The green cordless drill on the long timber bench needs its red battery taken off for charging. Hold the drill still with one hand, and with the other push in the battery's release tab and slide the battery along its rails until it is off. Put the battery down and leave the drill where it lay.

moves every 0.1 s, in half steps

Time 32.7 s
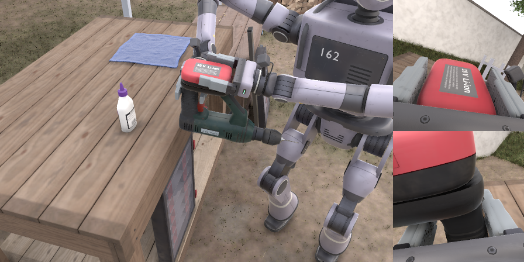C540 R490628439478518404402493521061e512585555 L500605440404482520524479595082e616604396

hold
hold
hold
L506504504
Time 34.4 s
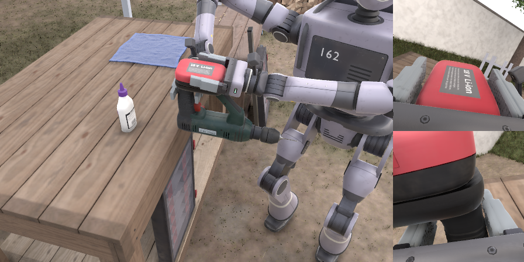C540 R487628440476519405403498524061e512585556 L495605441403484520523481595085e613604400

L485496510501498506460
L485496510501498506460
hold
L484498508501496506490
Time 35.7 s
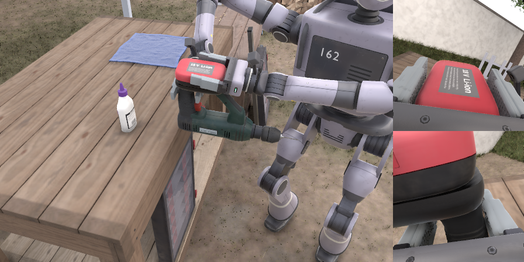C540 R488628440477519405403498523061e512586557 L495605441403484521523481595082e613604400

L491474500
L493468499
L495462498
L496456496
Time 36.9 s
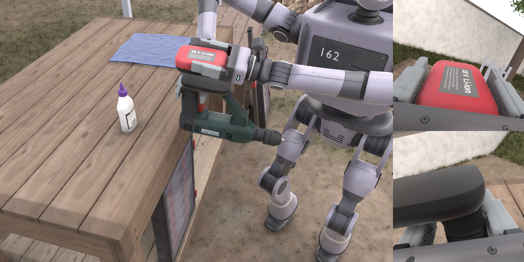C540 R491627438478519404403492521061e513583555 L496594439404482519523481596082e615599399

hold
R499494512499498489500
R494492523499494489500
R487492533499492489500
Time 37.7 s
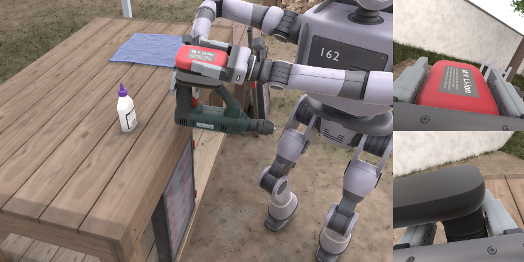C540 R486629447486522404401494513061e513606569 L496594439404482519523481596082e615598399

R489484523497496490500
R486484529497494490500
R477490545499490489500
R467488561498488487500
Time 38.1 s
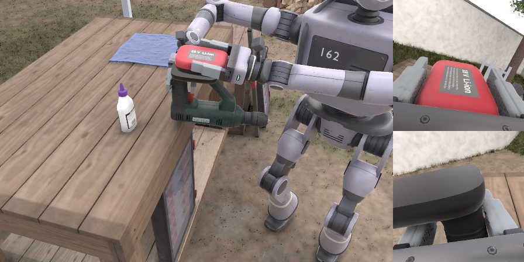C540 R483628454491523403400494508061e516612574 L496594439404482520523481596082e614599399

R463488570498484487500
R461488575500484487500
R458490578501484488500
R461490579500484487500 Le499492503
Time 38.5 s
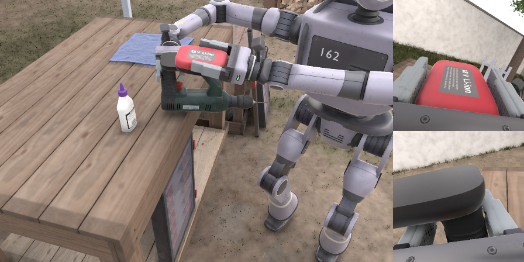C540 R474629470505523403400496494061e519614578 L496594439404482520523481596082e615599399

R459490580502484486500 L504500503
R460490578504484485500 L505504506498500501500
R458490578505482487500 L506510508
R463492574505480487500e477468467 L506510508497500499500e501504502
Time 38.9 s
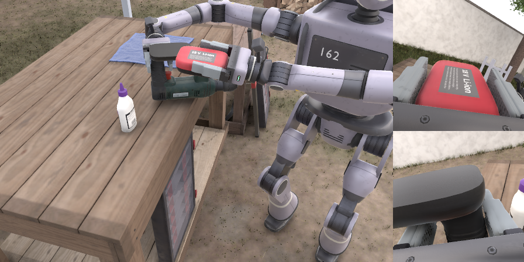C540 R464629488520524405402499480061e517612576 L496595440404482520523482596082e614598400

R471494563505478488500e469456451 L507512510496502500500e501500502
R485490543506474490500e466452436 L508514512496502500500e501504502
R506492508510470493500e467456429 L509516513496502500500e501506502
R522498480513470494500e475466432 L511520513496500500500
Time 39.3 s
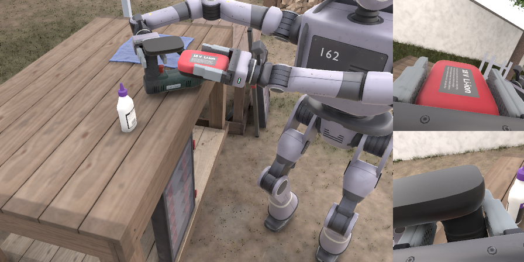C540 R461630497537526411408500461061e510605563 L497599442404483521524485596082e614599400

R531500472513470494500e481472438 L512520514496500500500
R534502474515470495500e484478441 L512522519496502500500
R532504480516470497500e489488450 L510528520493502499500
R531504480517470498500e492490453 L512528519493502499500
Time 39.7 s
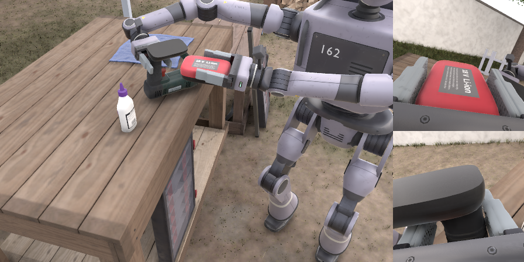C540 R466632492555532423419499442061e506601552 L499605446404485523524489596082e614599400

R532504484517472498500e495490458 L512526521493502499500
R535506485518470500500e498488463 L512530521493502499500
R532506489517470503500e500486469 L512524519494502501500
R533506490518470505500e501482470 L512524519494502501500
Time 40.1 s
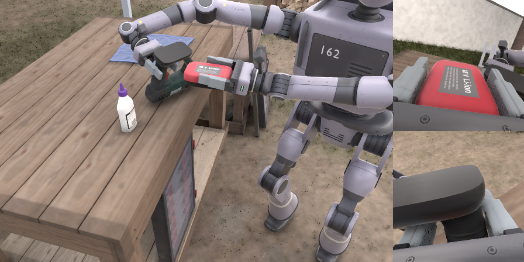C540 R473635488568539438433499426061e504600544 L501611450404487525526494596082e613601400

R530508494518474505500e503482479 L510522515495502498500
R530508497518476505500e505480484 L510520515495502498500
R527508500517476507500e507482488 L510518515496502500500
R522508500515478508500e508482489 L507516514496502500500
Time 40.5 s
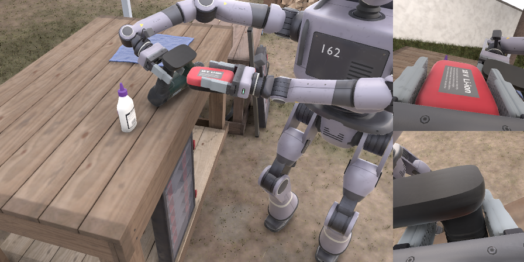C540 R479638487575546453447500415061e504598540 L502616453404489526527497596082e612601401

R519508502513480509500e511482490 L507514510
R517506503511482508500e511484495 L506510508497500499500
R513506503508484507500e512486496 L505508506
R510504502508488507500e513486498 L504504507498500501500
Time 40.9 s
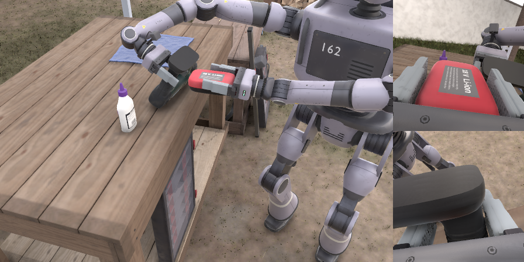C540 R483640487578553465459501409061e504595539 L503619455404490527527499596082e611601402

R510504502507490505500e513488500
R507500501504492504500e513492503
Re511490504
Re508492503 L502498499
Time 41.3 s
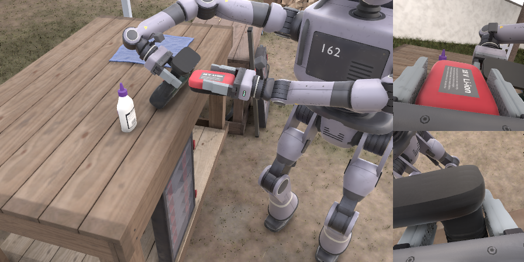C540 R485642487577556470463502407061e504594538 L503620456404490527527500596082e611602402

Re508492503
Re508492503
Re508492503
Re508492503
Re508492503
Re508492503
Re508492503
Re508492503 L500496500
Re508492503
hold
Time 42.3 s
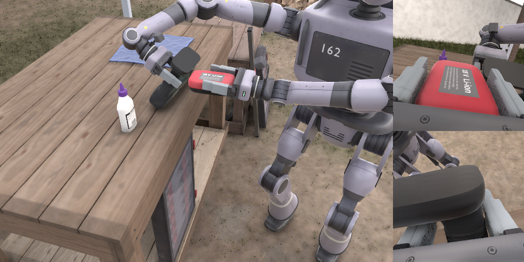C540 R485642487577556470463502407061e504594538 L503620456404490527527500596082e611602402

L502498499
L502498499
R504498500503496505500
R509502500504494509500
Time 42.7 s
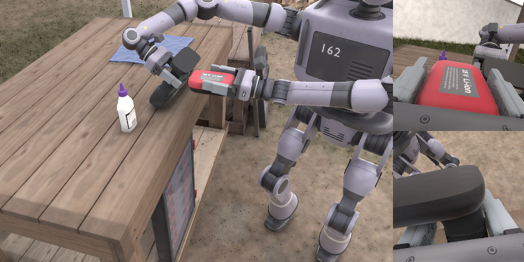C540 R485642487577556471463502407061e504594538 L503620456404490527527500596082e611602402

R513506500506492513500e512466519
R515510499505492515500e514462520
R516514501506490517500e518468518
R516520501508488521500e518478518
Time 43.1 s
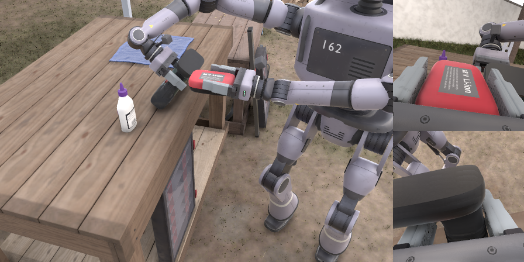C540 R489644487573564477468502405061e505589540 L503620455404490527527500596082e611602402

R518520500506486522500e520478522
R521522501504486522500e518478522
R522526500503484525500e519478524
R521528501503484525500
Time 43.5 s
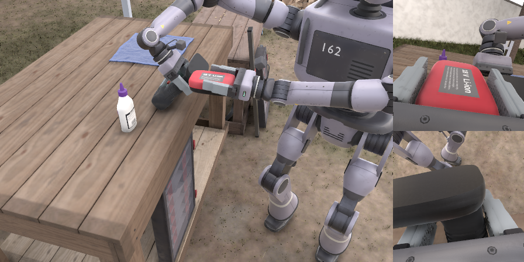C540 R493650487563577487476503403061e507585543 L503620456404490527527500596082e611602402

R519528502502482526500
R518528505502482526500
R516530505500484527500
R512528507500486527500
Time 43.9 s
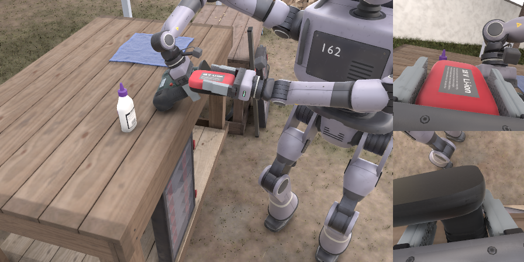C540 R498656488548588496486503401061e509581546 L503620456404490527527500596082e611602402

R506530508500482527500
R503532510499480525500
R503528510499482525500
R499524512498482523500
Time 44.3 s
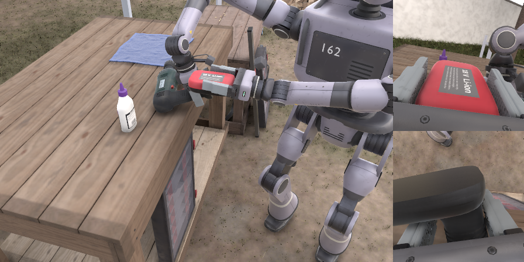C540 R499664490531595501498502400061e511579548 L503620455404490527527500596082e611602402

R479518517498480519500
R459512520497476513500
R440506523497478508500
R431502518498484505500
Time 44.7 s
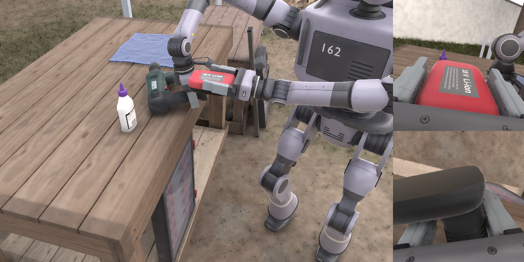C540 R491667494520598503514500401061e510581550 L503620456404490527527500596082e611602402

R427500516499490503500
R423498511499492503500
R424498509500494504500
R421496508499494507500
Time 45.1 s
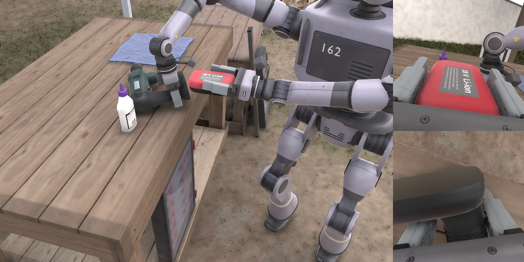C540 R475669497518598503520499402061e508585545 L503620456404490527527500596082e611602402

R422496505500494509500
R419496504499496512500
R424496504499496512500
R428496507497496513500
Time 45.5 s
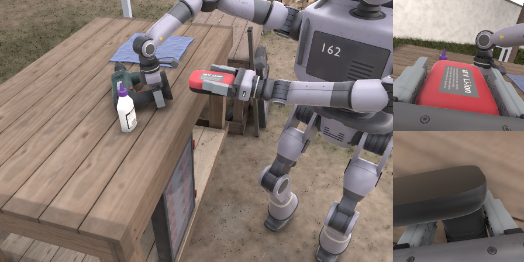C540 R459669498513599503523500403061e505589538 L503620456404490527527500596082e611602402

R432496507497496513500
R438496506499498512500
R446496504500498509500
R451498504e500502469
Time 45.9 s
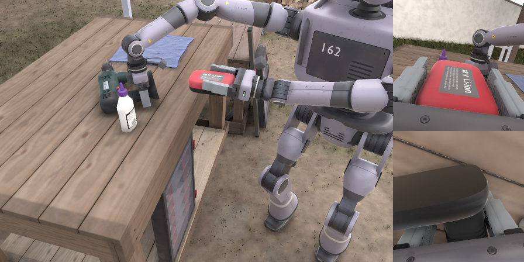C540 R446670498507600501524499403061e504594531 L503620456404490527527500596082e611602402

R462502503499498507500e506486462
R471502501501500506500e511472463
R480502501502500508500e506478481
R489504501502500508500e506472508
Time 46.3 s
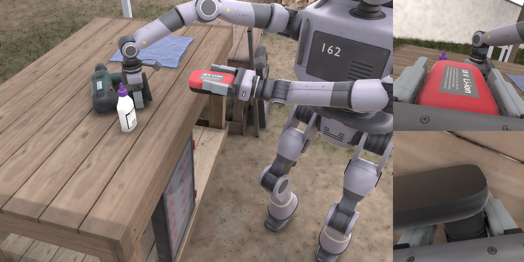C540 R440672499502600499524499403061e504593523 L503620456404490527527500596082e611602402

R496504500
hold
hold
hold
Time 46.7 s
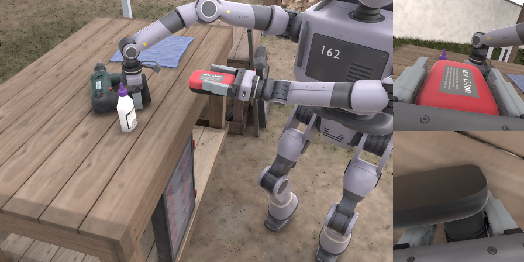C540 R440673499500600500524499403061e504595523 L503620456404490527527500596082e611603402

R501508502502498513533
hold
hold
hold
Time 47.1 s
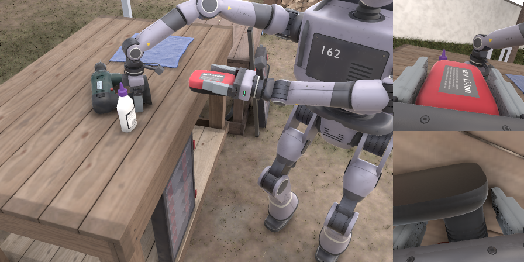C540 R440673499495600500525501403094e505592525 L503620456404490527527500596082e611603402

hold
R500502500500500500500
R500500500
R500488500
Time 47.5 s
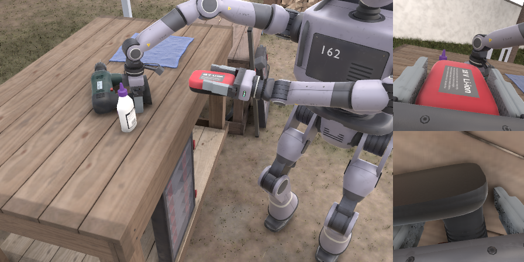C540 R440674499495600500525501403094e505592525 L503620456404490527527500596082e611603402

R498470501499500503500e503486516
R498450501498500505500e503478530
R498436501498500505500e508472530
R503420501e510468529
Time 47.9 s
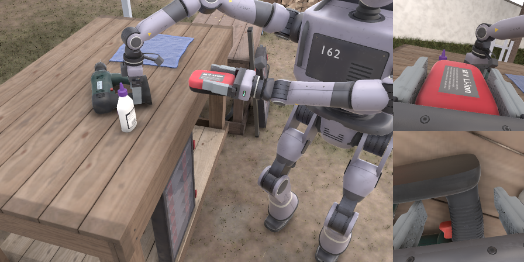C540 R439662499491600499525501403094e506587530 L503620456404490527527500596082e611603402

R510406502e512464525
R517398498500502500500e519456520
R527400491500504500500e520460522
R543410479502508499500e522458518
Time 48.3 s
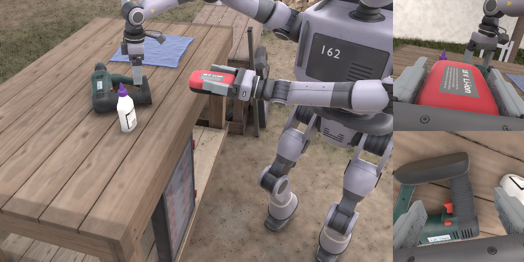C540 R444641498491600499523501403094e510579535 L503620456404490527527500596082e611603402

R556422468501512497500e522462518
R567436456501516497500e524464513
R577448449499518498500e522464509
R582456444499518498500e521470505
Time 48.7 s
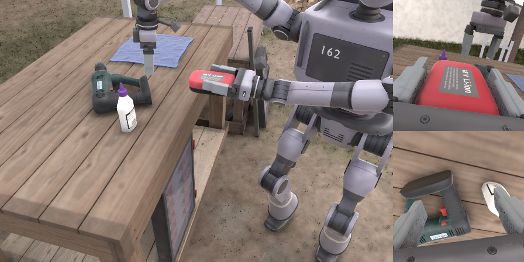C540 R458628488492600500511501401094e515571538 L503620456404490527527500596082e611603402

R581460442499520498500e515476499
R581462442501520497500e509486496
R581462442501520497500e506490490
R581462442499520498500e505494487
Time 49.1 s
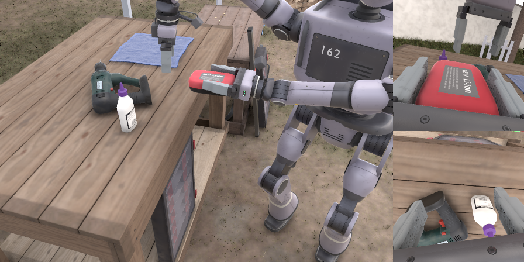C540 R476620476493600502497502400094e517567537 L503620456404490527527500596082e611603402

R581462442499518498500e505492479
R581462442499518498500e506488472
R581462442499520498500e508486467
R576462447499520498500e509488464
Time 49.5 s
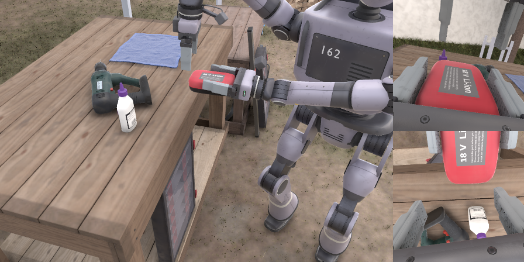C540 R493612464494600503483502401094e519564532 L503620456404490527527500596082e611603402

R572466451501516497500e511488463
R561472457499514498500e510490466
R549476464499512498500e501502470
R530486479e493510481
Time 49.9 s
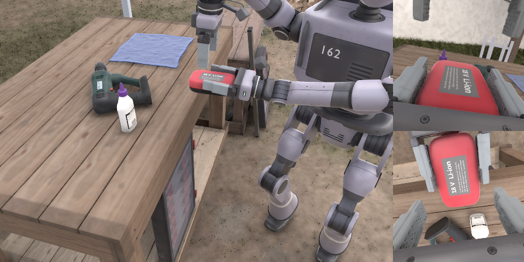C540 R505606456496600503474502404094e520563525 L503620456404490527527500596082e611603402

R510496493500502500500
hold
hold
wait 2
R498500501
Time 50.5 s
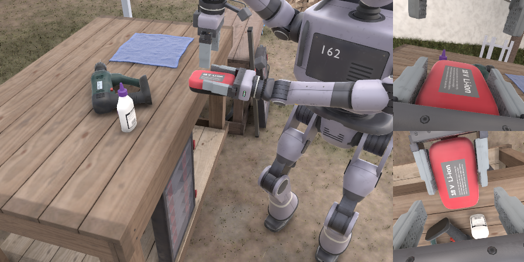C540 R505606455495600503473502404094e520564524 L503620456404490527527500596082e611603402

hold
R498502501
hold
R500500500
hold
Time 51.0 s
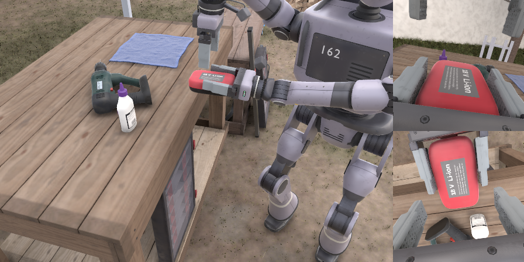C540 R505606455495600503473502404094e520564524 L503620456404490527527500596082e611603402

R496508502499500498500
R484528508
R472548511496502497500
R467564514496502496500
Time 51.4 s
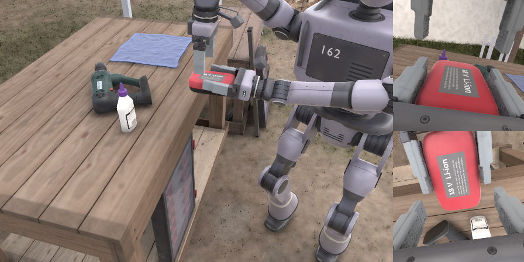C540 R501613457497600501472501404094e517566526 L503620456404490527527500596082e611603402

R473572513
R484570508499500498500
R496558502
R500546500e488520504
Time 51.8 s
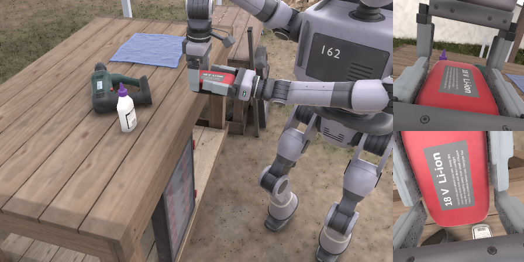C540 R498627458499600501472501404094e514572529 L503620456404490527527500596082e611603402

R500530500e490516503
R500514500
hold
hold
R500500500
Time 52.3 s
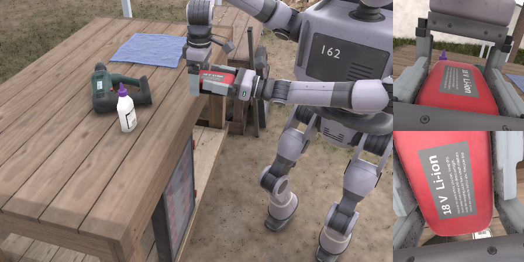C540 R498630458499600501472500404094e512574529 L503620456404490527527500596082e611603402

R500500500500500500460
R500500500500500500460
R500500500500500500460
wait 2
R502500499500500500490
R500500500500500500490
R500500500500500500490
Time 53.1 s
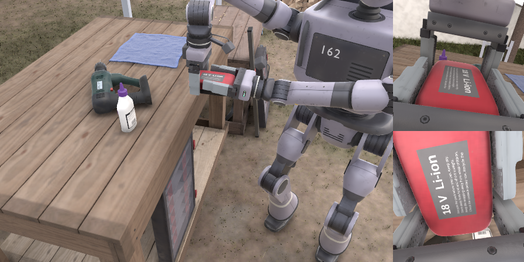C540 R498630458499600501472500404082e512574529 L503620456404490527527500596082e611603402

hold
hold
L500498500500500500512
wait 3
R506498499
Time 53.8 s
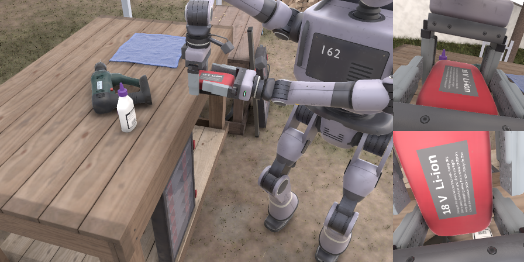C540 R498630458499600501472500404082e512574529 L503620456404490527527500596094e612602401

L498500501
hold
R504498498 L498500501
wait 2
L506500499
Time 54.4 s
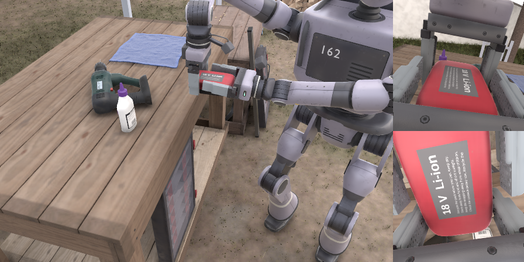C540 R498630458499600501472500404082e512574529 L504620456404490527527500596094e612602401

L523502493
R496496500 L541506489
R478496506 L556508483e532490466
R461496512 L560508482e536490464
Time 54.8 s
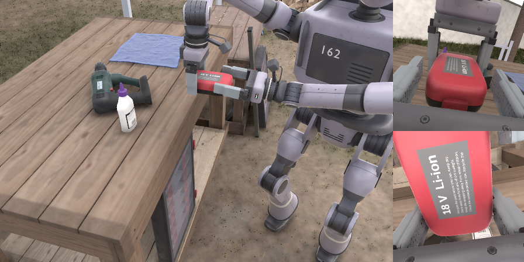C540 R495630459498600501472500404082e512574529 L513621453404490527527499596094e616601396

R448496517 L555506484e535492467
R441498520 L541504489e528494475
R437504531 L522502496e513496489
R438512546
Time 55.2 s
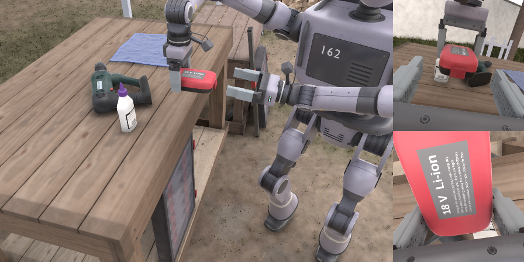C540 R482631464498600501472500404082e511577531 L520621451404490527527499596094e622600391

R444524563499502498500
R457536575
R470544584
R477548589 L500500500
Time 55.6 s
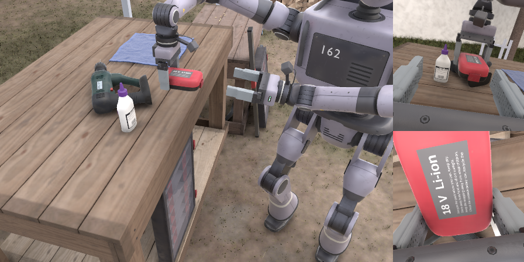C540 R473639481499600500472500404082e509582542 L520622451404490527527500596094e622600391

R480548590499502498500e501544575
R481548588e503548570
R480550590501502497500e509548567
R479548588e512546561
